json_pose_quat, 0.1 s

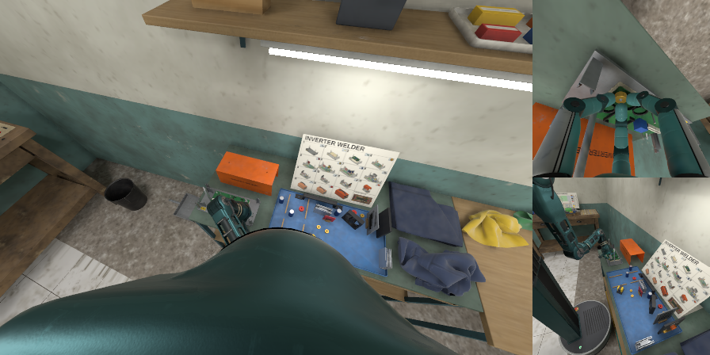R 379 196 42, 27 18 -95, -10 98 16, 11, tips 0 -19 152, 15 9 152, -4 3 149. Base. Camera 99 14 852, 53 10 -84, 19 -98 0
{"arm": {"position": [0.379, 0.196, 0.042], "rotation": [0.138, -0.038, 0.986, 0.086], "gripper": 0.011, "thumb": [0.000, -0.019, 0.152], "index": [0.015, 0.009, 0.152], "middle": [-0.004, 0.003, 0.149]}, "base": [0.000, 0.000, 0.000]}

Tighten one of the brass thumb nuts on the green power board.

{"arm": {"position": [0.377, 0.198, 0.042], "rotation": [0.120, -0.179, 0.971, 0.105], "gripper": 0.016, "thumb": [0.000, -0.020, 0.152], "index": [0.017, 0.010, 0.151], "middle": [-0.007, 0.005, 0.149]}}
